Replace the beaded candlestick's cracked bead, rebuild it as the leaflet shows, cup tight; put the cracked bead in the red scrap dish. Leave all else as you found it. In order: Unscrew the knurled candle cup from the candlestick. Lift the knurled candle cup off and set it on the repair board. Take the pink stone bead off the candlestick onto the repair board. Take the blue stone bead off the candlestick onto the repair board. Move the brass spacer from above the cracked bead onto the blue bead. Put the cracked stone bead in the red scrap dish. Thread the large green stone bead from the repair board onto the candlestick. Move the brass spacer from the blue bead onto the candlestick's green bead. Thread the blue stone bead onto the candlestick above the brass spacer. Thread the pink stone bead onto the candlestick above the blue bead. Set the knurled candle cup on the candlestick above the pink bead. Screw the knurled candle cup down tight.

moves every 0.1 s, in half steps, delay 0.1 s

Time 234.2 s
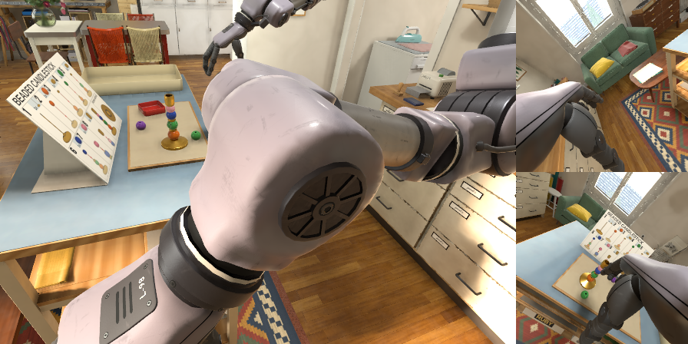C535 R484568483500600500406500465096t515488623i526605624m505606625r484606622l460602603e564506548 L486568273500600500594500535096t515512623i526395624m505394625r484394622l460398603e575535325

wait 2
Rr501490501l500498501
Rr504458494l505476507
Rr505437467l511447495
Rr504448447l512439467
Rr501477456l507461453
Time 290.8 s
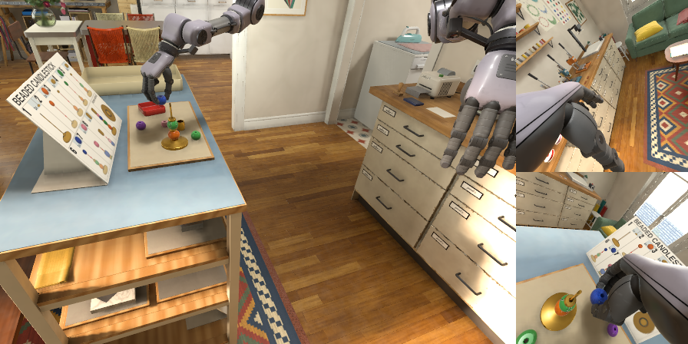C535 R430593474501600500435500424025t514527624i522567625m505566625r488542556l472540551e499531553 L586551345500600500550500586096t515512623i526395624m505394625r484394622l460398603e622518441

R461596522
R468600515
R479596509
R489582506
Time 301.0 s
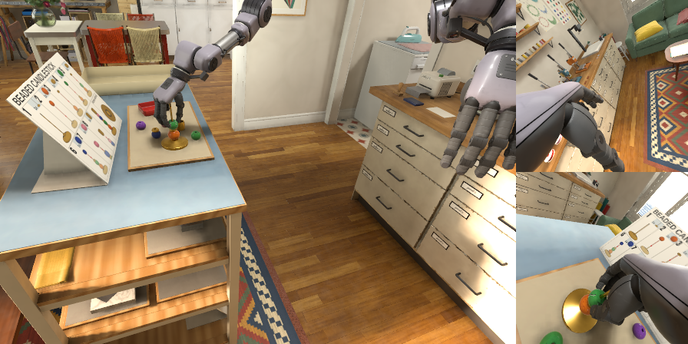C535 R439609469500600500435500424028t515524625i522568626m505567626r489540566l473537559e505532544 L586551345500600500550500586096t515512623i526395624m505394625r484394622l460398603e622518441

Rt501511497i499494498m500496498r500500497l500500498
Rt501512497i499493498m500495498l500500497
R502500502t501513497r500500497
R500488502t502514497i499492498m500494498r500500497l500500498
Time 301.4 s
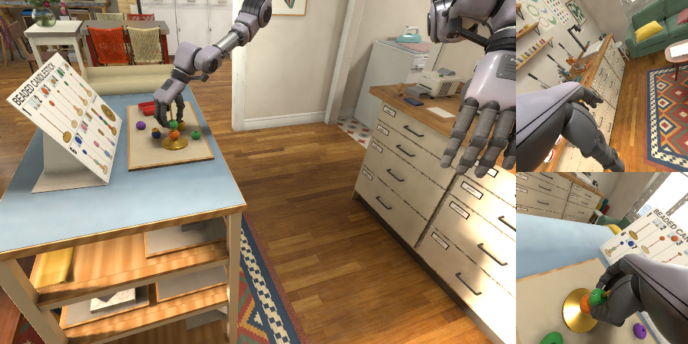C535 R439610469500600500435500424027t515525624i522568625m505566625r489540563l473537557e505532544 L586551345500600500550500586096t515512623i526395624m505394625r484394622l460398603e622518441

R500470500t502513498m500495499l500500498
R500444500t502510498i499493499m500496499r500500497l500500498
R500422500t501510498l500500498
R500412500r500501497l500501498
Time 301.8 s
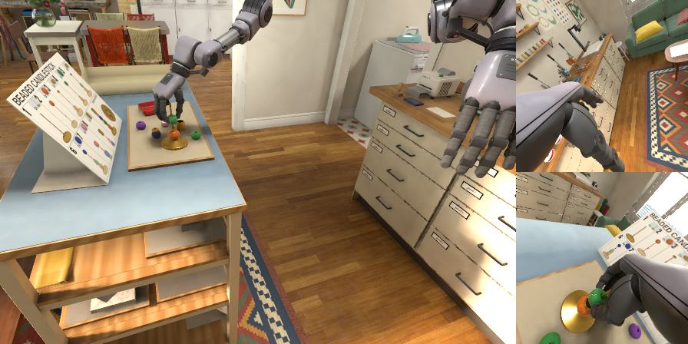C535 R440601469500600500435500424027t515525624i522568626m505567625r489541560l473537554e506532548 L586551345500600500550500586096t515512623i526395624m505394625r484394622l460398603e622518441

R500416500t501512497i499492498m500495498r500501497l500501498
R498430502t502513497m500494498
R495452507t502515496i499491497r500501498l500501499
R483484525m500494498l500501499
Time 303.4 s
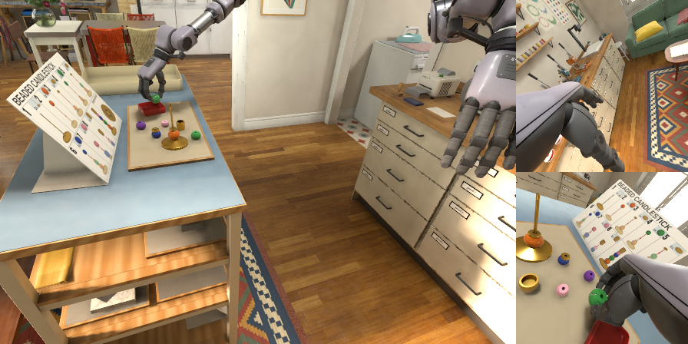C535 R410608518501600500435500424027t515525624i522567625m505566625r488543556l472540551e480518578 L586551345500600500550500586096t515512623i526395624m505394625r484394622l460398603e622518441

R454538574
R466526554
R479514534
R490506518
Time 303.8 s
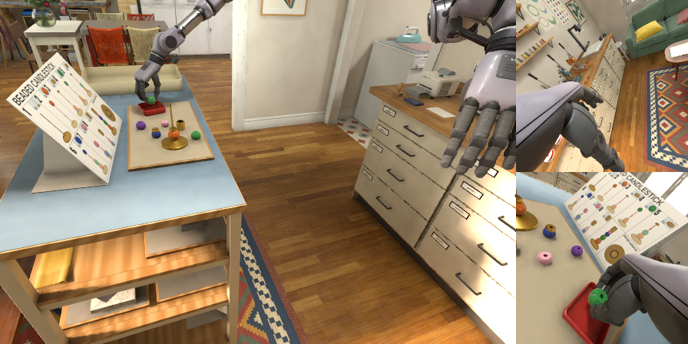C535 R401615531500600499435500424027t515525624i522567625m505566625r488543556l472540551e474516576 L586551345500600500550500586096t515512623i526395624m505394625r484394622l460398603e622518441

Rt501510498i499493499m500496499
hold
hold
hold
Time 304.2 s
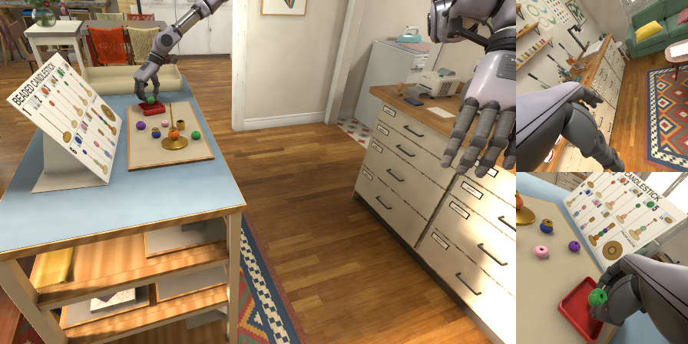C535 R400616533500600500435500424027t515525624i522567626m505566626r488543556l472540551e473515575 L586551345500600500550500586096t515512623i526395624m505394625r484394622l460398603e622518441

R502512500
R502524502
R502532502
R500534502
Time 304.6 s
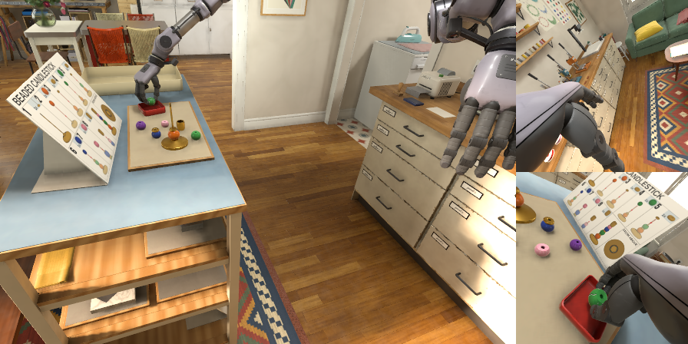C535 R400619534500600500435500424027t515525624i522567626m505566626r488543556l472540551e472517571 L586551345500600500550500586096t515512623i526395624m505394625r484394622l460398603e622518441

R502528500
R502516500t502513497i499492497m500495498
R500506500t502511498i499493498
Rm500496499
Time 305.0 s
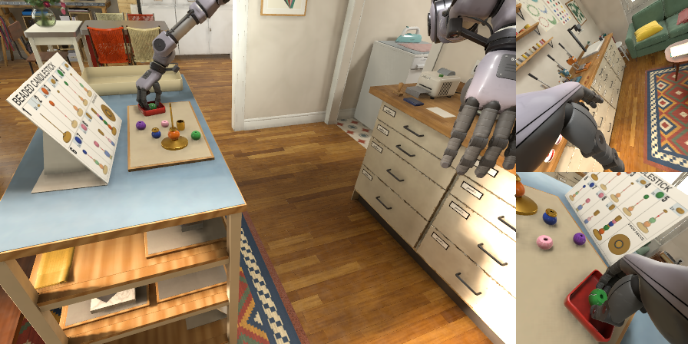C535 R401624534500600500435500424027t516524624i522567625m505566625r488543556l472540551e470517565 L586551345500600500550500586096t515512623i526395624m505394625r484394622l460398603e622518441

Rt501513497i499492498m500496499
Rt501515497
Rt501512498i499494499
Rt500504500i500498500m500499500
R500500502t500499500i500501500m500501500
hold
R500498502t500499500i500501500m500501500
R500486500t500499500i500501500m500501500
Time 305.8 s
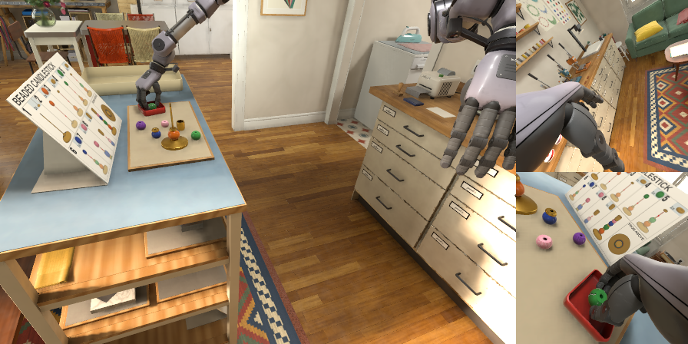C535 R401624534500600500435500424030t516523625i522569626m505567625r488543556l472540551e470517565 L586551345500600500550500586096t515512623i526395624m505394625r484394622l460398603e622518441

R500472500t500497500i500503500m500503500
R500460502t500494500i501507500m500508500r500499503l500499502
R504456497500498500500t500491500i501509500m500511500r500498506l501498505
R516468483500480500500t500490500i501511500m500512500r500497507l501498506
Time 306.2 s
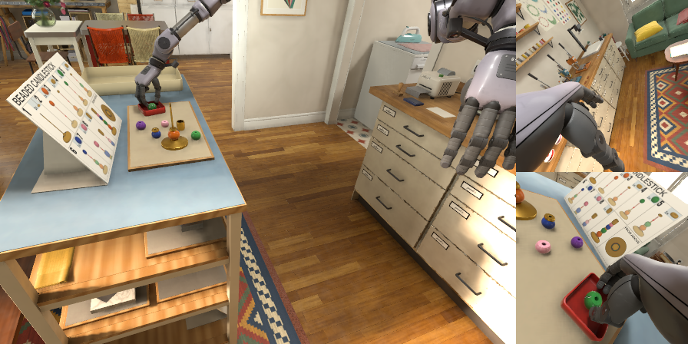C535 R401617534500600500435500424039t516519625i523574626m505572625r488542557l472539552e473515576 L586551345500600500550500586096t515512623i526395624m505394625r484394622l460398603e622518441

R531484467500460500500m500509500r500499506l500499505
R551494448500444500500t500497500r500500504l500500504
R567498435500432500500r500500503
R576500424498428498500
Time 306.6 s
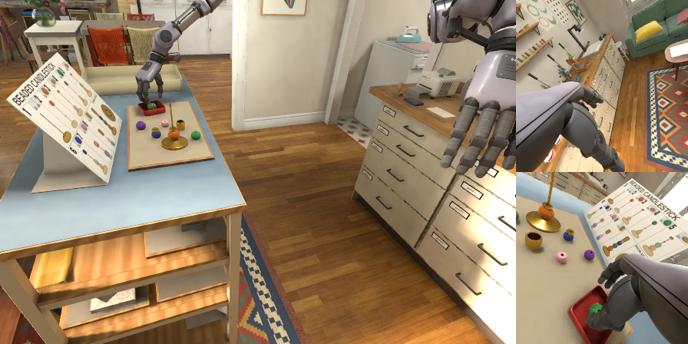C535 R409614526500600501463501407057t515511625i524583626m505583625r489540564l473538558e473515576 L586551345500600500550500586096t515512623i526395624m505394625r484394622l460398603e622518441

R576502424498432498500
R577502422500434498500
R579504421500436498500
R578504424500438498500
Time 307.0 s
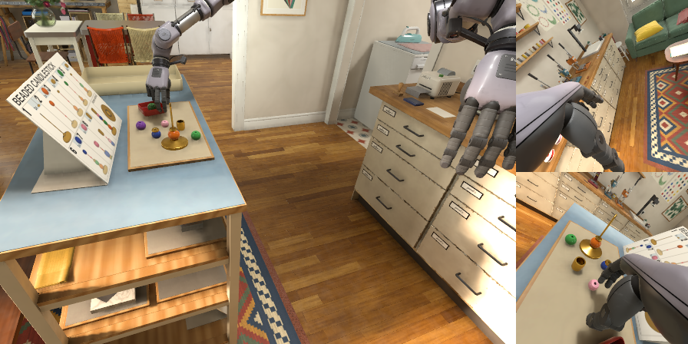C535 R425614510499600501512501401057t515511625i524583626m505583625r489540566l473538559e475520568 L586551345500600500550500586096t515512623i526395624m505394625r484394622l460398603e622518441

R579506421500436498500
R579508421500438498500
R577508422500442498500
R572510429500450500500
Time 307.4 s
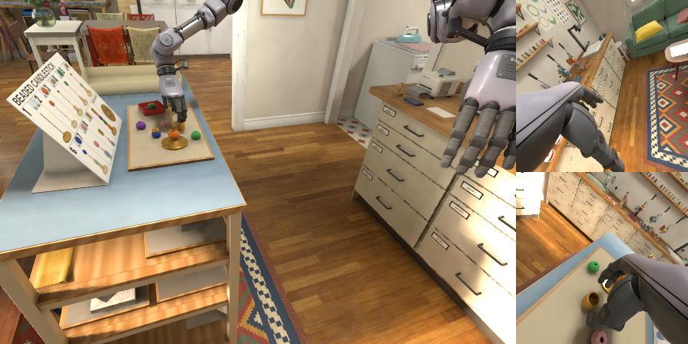C535 R443616493500600500556500417057t515511625i524583626m505583625r489540566l473538559e481525551 L586551345500600500550500586096t515512623i526395624m505394625r484394622l460398603e622518441

R563510436500458500500
R548508452500474498500
R532506469
R514504488
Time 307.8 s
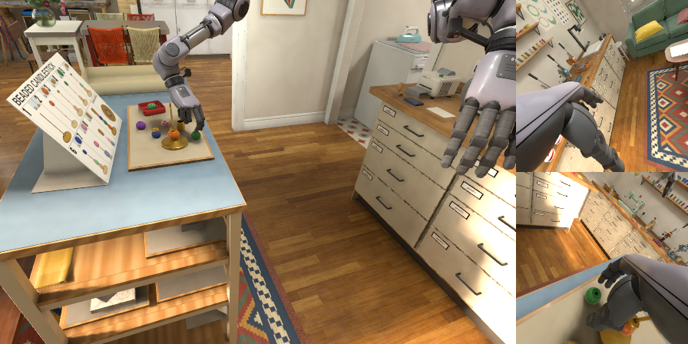C535 R455618481500600500575500434057t515511625i524583626m505583625r489540566l473538559e486527539 L586551345500600500550500586096t515512623i526395624m505394625r484394622l460398603e622518441

R504502497
hold
hold
R502508500t500501500i500499500m500498500
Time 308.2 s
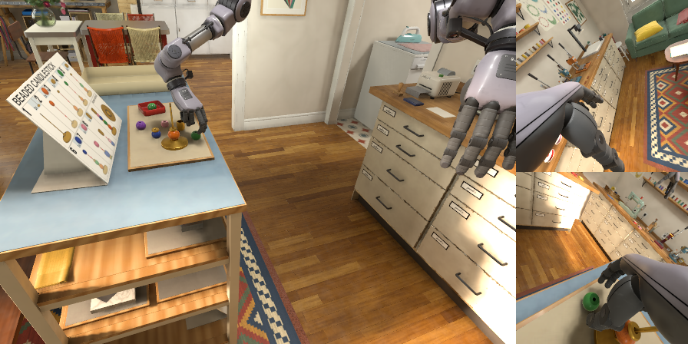C535 R456618480500600500575500434057t515511625i524583626m505583625r489540566l473538559e486527538 L586551345500600500550500586096t515512623i526395624m505394625r484394622l460398603e622518441

R504516501t500505500i500495500m500495500
R504526499t500508500i499492500m500491500
R502532500t499511500i499490500m500490500
R500526500t499511500i499489500m500489500
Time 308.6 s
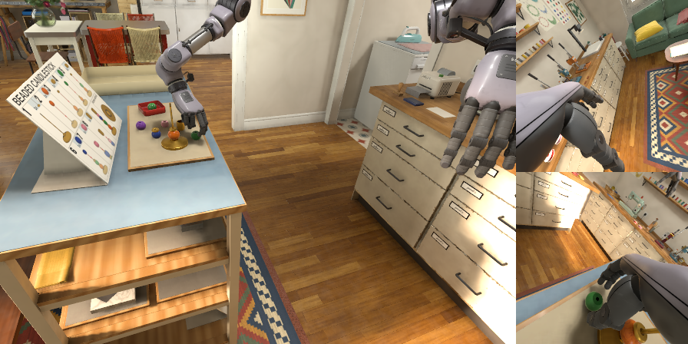C535 R456623480500600500575500434045t515516625i523577626m505577625r489540566l473538559e485526534 L586551345500600500550500586096t515512623i526395624m505394625r484394622l460398603e622518441

R500516500t500510500i499494500m500495500
R500508500t500504500i499494500m500495500
Rt500502499i500498499m500498499
Rt501507498i500495499m500496499r500500498l500500499
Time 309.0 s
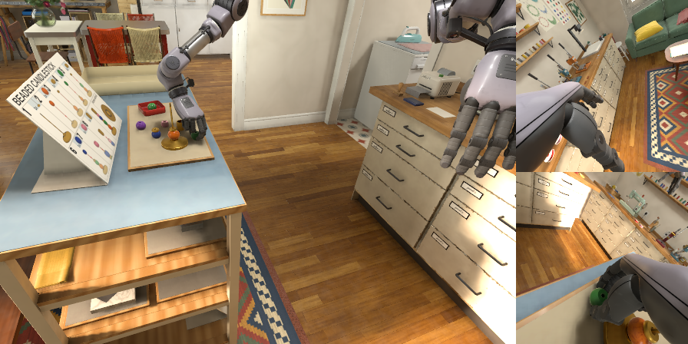C535 R456625480500600500575500434031t515524625i522569626m505570626r489540566l473538559e484526531 L586551345500600500550500586096t515512623i526395624m505394625r484394622l460398603e622518441

Rt501514496i500494498m500494498r500500497l500500497
Rt501515496i500494498m500494498
R500486500t501515496i499492498m500493497r500500497
R500466500r500500497l500500498
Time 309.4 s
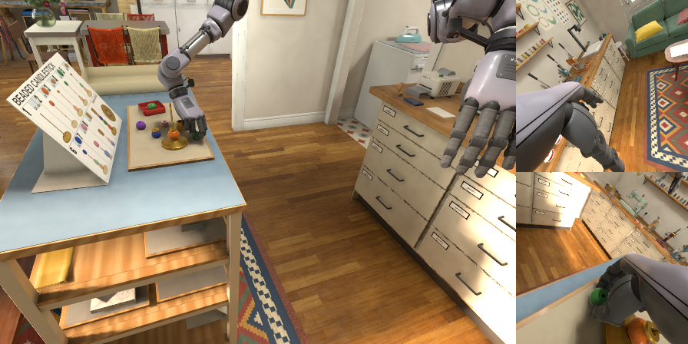C535 R457624480500600500575500434028t515525624i522568625m505569625r489540563l473538556e485526532 L586551345500600500550500586096t515512623i526395624m505394625r484394622l460398603e622518441

R496438499500510502500t501514497m500492498l500500498
R493414497500522502500m500493498r500500497l500500498
R489398494500542500500l500501498
R480398489500560498500r500501497l500501498
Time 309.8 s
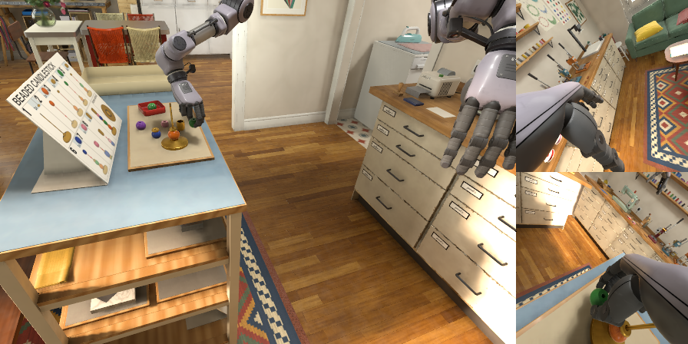C535 R455607479499600501563501422028t515525624i522568625m505568625r489540559l473538554e489529549 L586551345500600500550500586096t515512623i526395624m505394625r484394622l460398603e622517441

R473404482500580498500
R466418477500594500500l500501498
R464438475498598500500r500501499
R462454473498602500500
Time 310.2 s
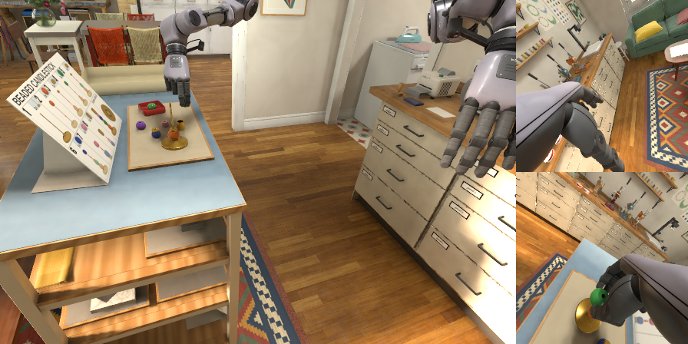C535 R449591476500600501511501401028t515525624i522568625m505568625r488541557l472539552e493529560 L586551345500600500550500586096t515512623i526395624m505394625r484394622l460398603e622517441

R462472473498600500500
R461482471498594502500r500502499l500501499
R470494478499568504500
R482504487501540504500
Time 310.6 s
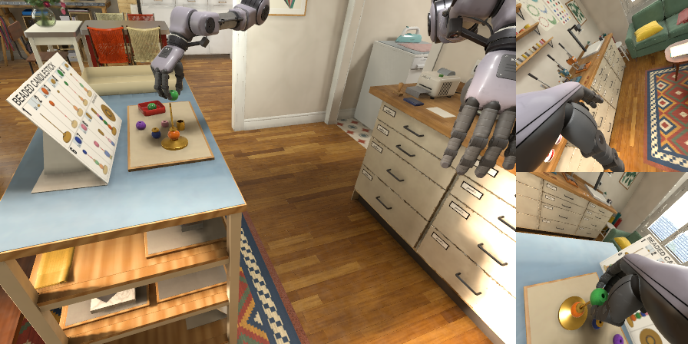C535 R441585470501600500441500419028t515525624i522568625m505568625r488543556l472540551e505532553 L586551345500600500550500586096t515512623i526395624m505394625r484394622l460398603e622518441

R491506493500518502500
hold
hold
hold
R500508500
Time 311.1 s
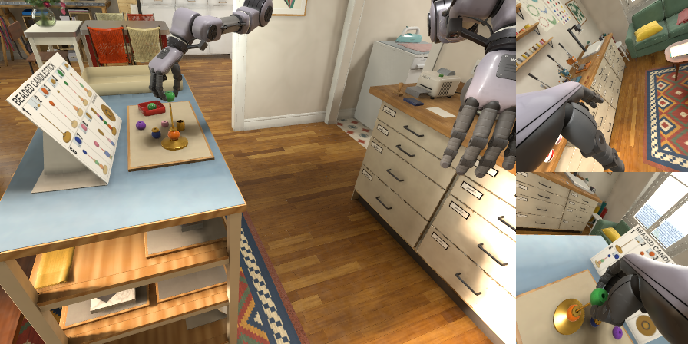C535 R439586469500600500435500424028t515525624i522568625m505568625r488543556l472541550e506532550 L586551345500600500550500586096t515512623i526395624m505394625r484394622l460398603e622518441

R500516500
R502522500
R500524498
R500538500
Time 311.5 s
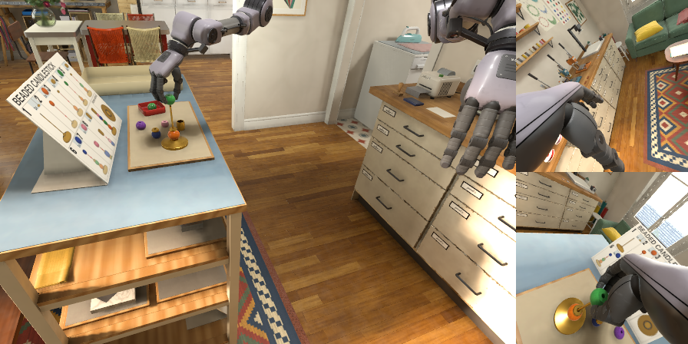C535 R440590469500600500435500424028t515525624i522568625m505568625r488543556l472541550e507532549 L586551345500600500550500586096t515512623i526395624m505394625r484394622l460398603e622518441

R500550500
R500558500
R500560500
R500554502
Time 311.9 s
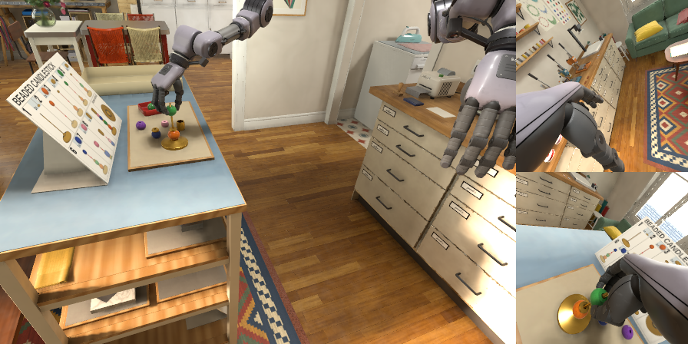C535 R439601469500600500435500424028t515525624i522568625m505568625r488543556l472541550e506532546 L586551345500600500550500586096t515512623i526395624m505394625r484394622l460398603e622518441

R500546500
R500532500
R500518500
R500506500
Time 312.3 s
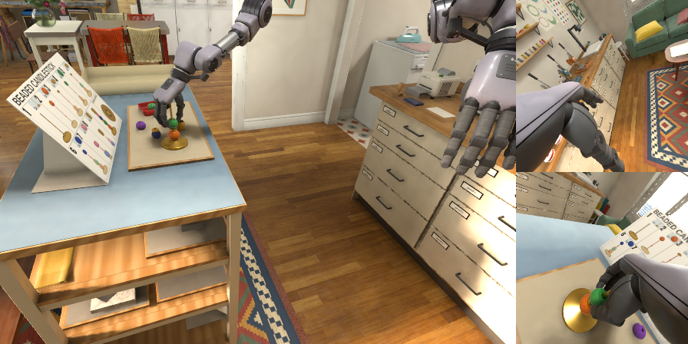C535 R440610469500600500435500424028t515525624i522568625m505568625r488543556l472541550e505532544 L586551345500600500550500586096t515512623i526395624m505394625r484394622l460398603e622518441

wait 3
Rt501511497i500495499m500495498
R500500500t500504500i500498500m500498500
Rt500499500i500501500m500501500
R500496500
R500484500t500499500i500501500m500501500
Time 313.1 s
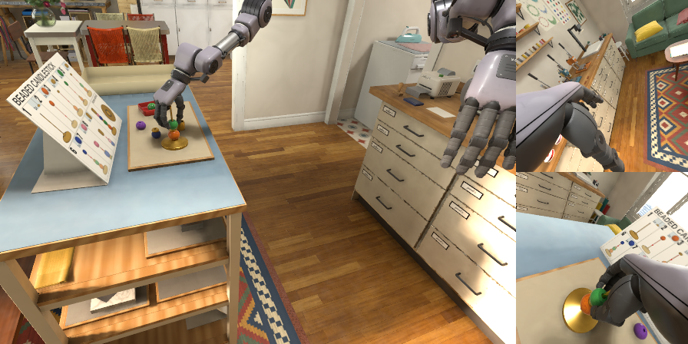C535 R439610469500600500435500424031t514523625i522569625m505569625r488543556l472541550e505532544 L586551345500600500550500586096t515512623i526395624m505394625r484394622l460398603e622518441

R500466500i500501500m500501500
R500440500t500497500i500503500m500503500
R500424500t500494500i501507500m500507500r500498504l500499504
R498428500t501493500i501508500m500507500r500497506
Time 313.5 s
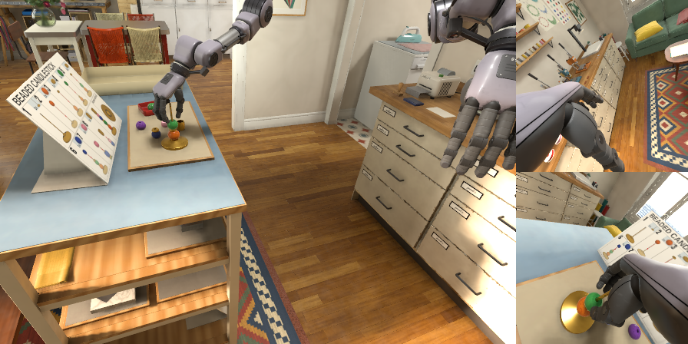C535 R440600469500600500435500424035t514521625i523571625m505571625r488543556l472540551e507532548 L586551345500600500550500586096t515512623i526395624m505394625r484394622l460398603e622518441

R496446501r500498507l500499504
R485488508r500499506l500499504
R470530515r500499504l500499504
R455564523r500499503l500499504
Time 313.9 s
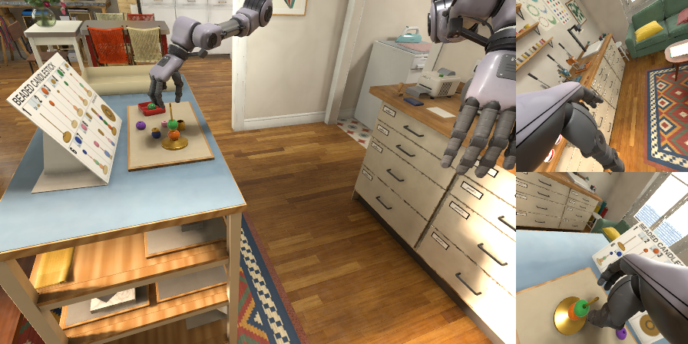C535 R437593470500600500435500424047t515516625i523578625m505577625r489541564l473539556e504532550 L586551345500600500550500586096t515512623i526395624m505394625r484394622l460398603e622518441

R448582528
R444586531r500500501l500499501
R446576528
R457556523
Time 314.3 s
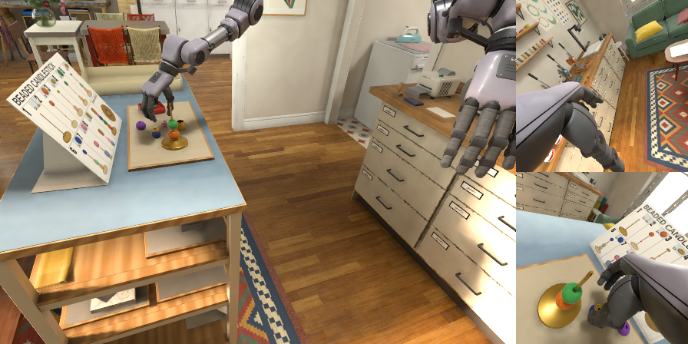C535 R426610476500600500435500424048t515515625i523578625m505578625r489540566l473538559e493530545 L586551345500600500550500586096t515512623i526395624m505394625r484394622l460398603e622518441

R472534514
R487516508
hold
hold
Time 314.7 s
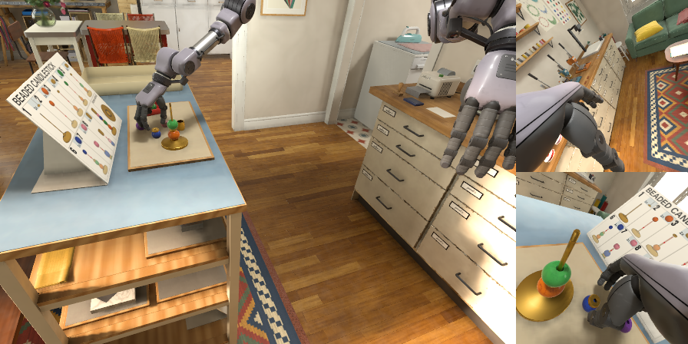C535 R421617479500600500435500424048t515515625i523578625m505578625r489540566l473538559e490529543 L586551345500600500550500586096t515512623i526395624m505394625r484394622l460398603e622518441

hold
hold
hold
R502510500t500504500i500497500m500496500
R502520498t500508500i499493500m500493500
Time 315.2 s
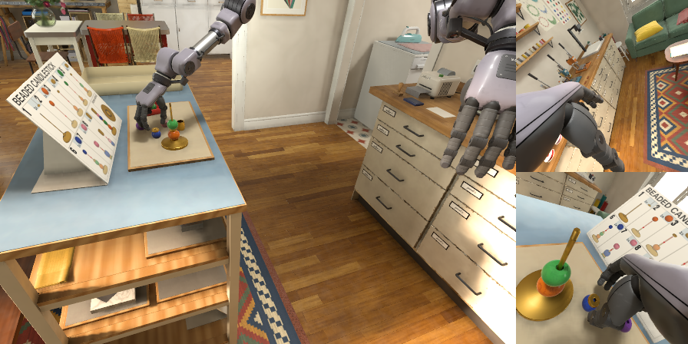C535 R421618479500600500435500424047t515516625i523577625m505577625r489540566l473538559e490529542 L586551345500600500550500586096t515512623i526395624m505394625r484394622l460398603e622518441

R500524498t500511500i499490500m500490500
R500520498t500511500i499489500m500489500
R500512500502500500500t500511500i499489500m500489500
R500504500t500503499i500498499m500498499
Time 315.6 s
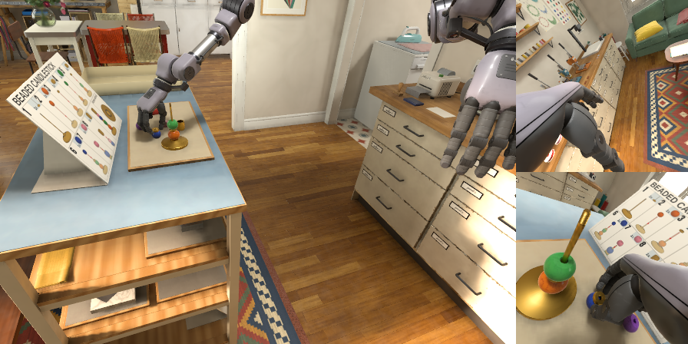C535 R421622479500600500435500424022t515528625i522565626m505564626r489540566l473538559e489528538 L586551345500600500550500586096t515512623i526395624m505394625r484394622l460398603e622518441

Rt501508498i500496499m500496498r500501498l500500498
Rt501514495i500495498m500495497r500500497
Rt501513496m500493498l500500497
R500490500i499493499r500500497
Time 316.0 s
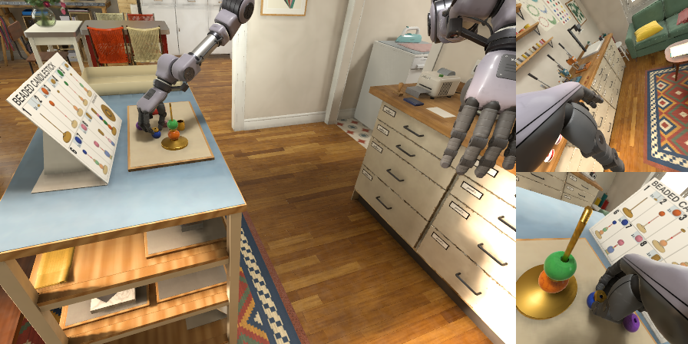C535 R421622479500600501435500424018t516531624i522564625m505564625r489540563l473538557e489528538 L586551345500600500550500586096t515512623i526395624m505394625r484394622l460398603e622518441

R500474500i499493498m500493498r500500497l500500498
R504450497l500500498
R510432497r500500497l500500498
R519418491
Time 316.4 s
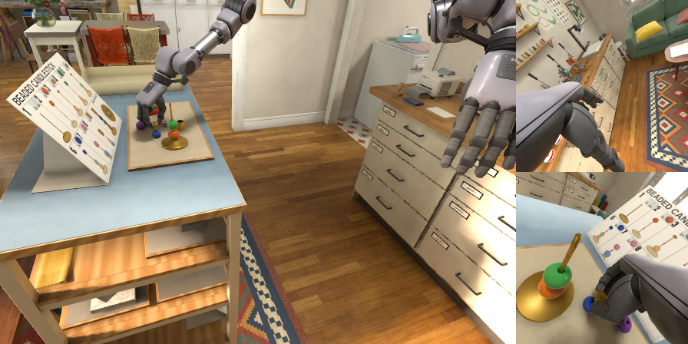C535 R422612478500600501435500424018t515530624i522563625m505563625r489540560l473538554e492530546 L586551345500600500550500586096t515512623i526395624m505394625r484394622l460398603e622518441

R528414486r500501497l500501498
R537414480
R545422477
R552440472r500501498l500501498
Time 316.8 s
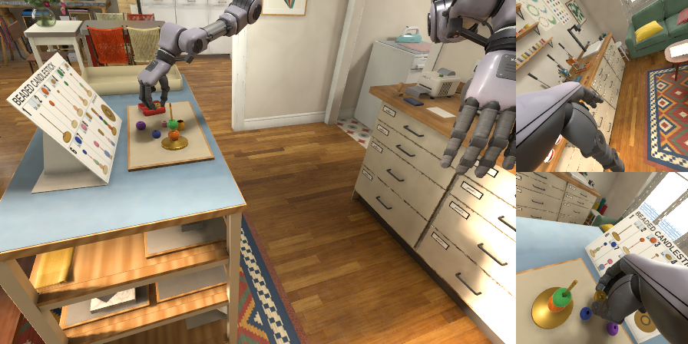C535 R430593474499600501435500424018t515530624i522563625m505563625r488541557l473538553e498531553 L586551345500600500550500586096t515512623i526395624m505394625r484394622l460398603e622518441

R554456472
R543480477
R528500486
R515506492
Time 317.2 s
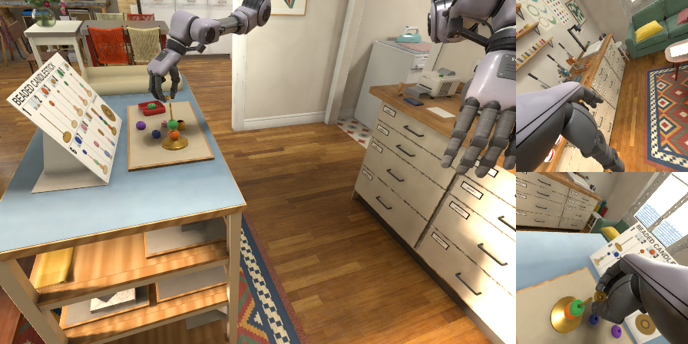C535 R439588470500600501435500424018t515530624i522563625m505563625r488542556l472539551e506532550 L586551345500600500550500586096t515512623i526395624m505394625r484394622l460398603e622518441

hold
R500500498
hold
hold
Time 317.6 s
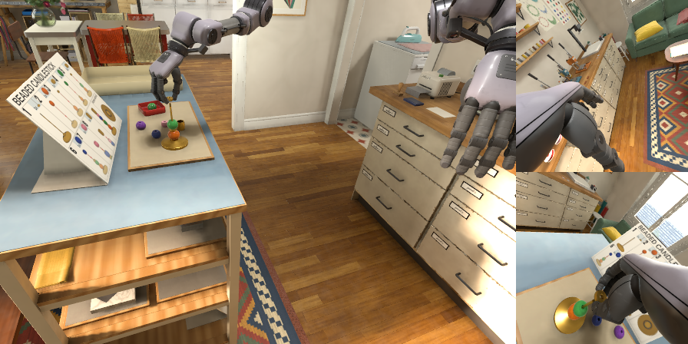C535 R439589469500600501435500424018t515530624i522563625m505563625r488542556l472539551e506532550 L586551345500600500550500586096t515512623i526395624m505394625r484394622l460398603e622518441

hold
R502504502
R504510501
R504516499
R502520500
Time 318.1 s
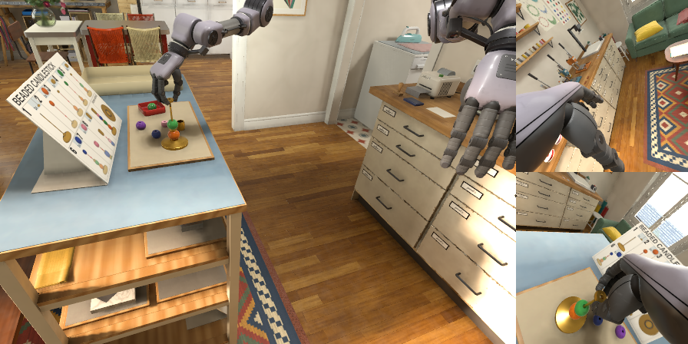C535 R440591469500600501435501424018t515530624i522563625m505563625r488542556l472539551e507532549 L586551345500600500550500586096t515512623i526395624m505394625r484394622l460398603e622518441

R500524500
R500530500
R500540500
R500550500
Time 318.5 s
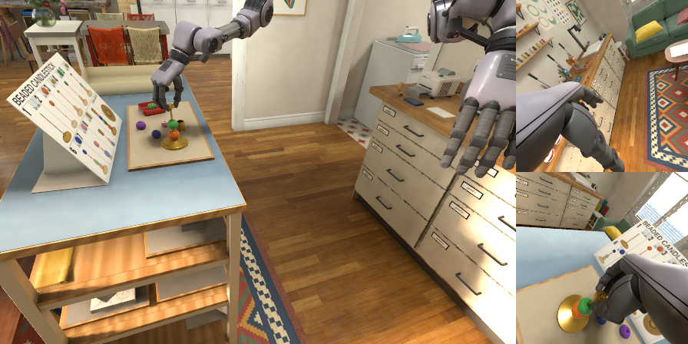C535 R440598469500600501435501424017t515531624i522563625m505563625r488542556l472539551e507533548 L586551345500600500550500586096t515512623i526395624m505394625r484394622l460398603e622518441

R500544500
R500534500
R502522500
R502514500
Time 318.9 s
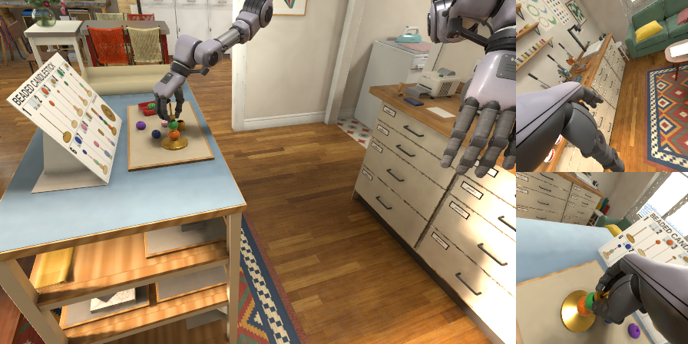C535 R440605469500600501435501424017t515531624i522563625m505563625r488542556l472539551e506532545 L586551345500600500550500586096t515512623i526395624m505394625r484394622l460398603e622518441

hold
hold
hold
Rt500506499i500497500m500497499
R500500502t500499500i500499500m500499500
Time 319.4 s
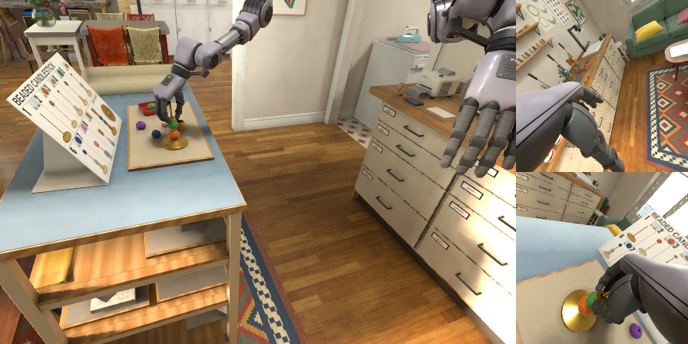C535 R440606469500600501435500424018t515531624i522563625m505563625r488542556l472539551e506532545 L586551345500600500550500586096t515512623i526395624m505394625r484394622l460398603e622518441

Ri500501500m500501500
R500496500
R500484500t501500500i500501500m500501500
R500470500t500499500i500501500m500501500
